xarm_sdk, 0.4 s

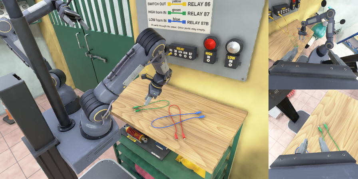R 410 -161 116, -31 40 -86, 79 62 0, 40. L 296 175 566, 3 -82 -58, -85 -32 41, 110. Base. Camera -221 -779 783, 56 63 -54, 68 -72 -13
right.set_servo_cartesian([409.6, -161.4, 115.9, 179.8, -30.2, 128.3])
right.set_gripper_position(309)
left.set_servo_cartesian([296.2, 174.7, 565.9, 144.3, -44.8, -42.3])
left.set_gripper_position(850)
base.move(0.0, 0.0, 0.0)

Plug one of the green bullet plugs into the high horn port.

right.set_servo_cartesian([394.3, -150.5, 52.9, 179.8, -30.0, 145.6])
left.set_servo_cartesian([296.0, 174.7, 565.9, 144.3, -44.8, -42.4])
